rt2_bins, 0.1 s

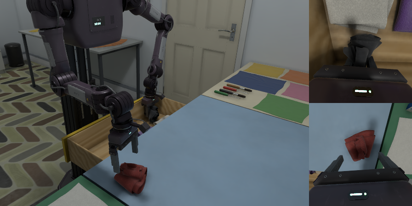R 497 -267 864, 8 0 -100, 20 -98 2, 110. L 139 326 661, 0 0 -100, -6 -100 0, 32. Base. Camera 984 -766 1425, -53 72 -45, 80 60 2

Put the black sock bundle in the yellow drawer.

0 128 128 128 128 128 128 0 128 128 128 128 128 128 153 128 128 128
